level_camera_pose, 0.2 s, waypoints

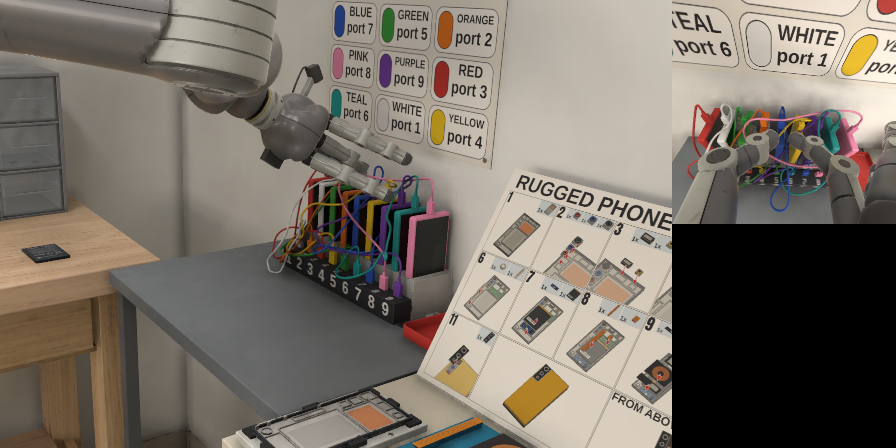R 32 262 1192, 70 54 47, 59 -5 -81, 12, tips 0 -19 176, 30 125 157, 0 16 178, -30 124 157. Base. Camera 473, 1 29 96, 100 -4 0
R508565548570554547559495419012t500500500i500500500m500500500r500500500 B500500500

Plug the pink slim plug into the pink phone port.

R510566549570554547559495419011t500500499m500501500
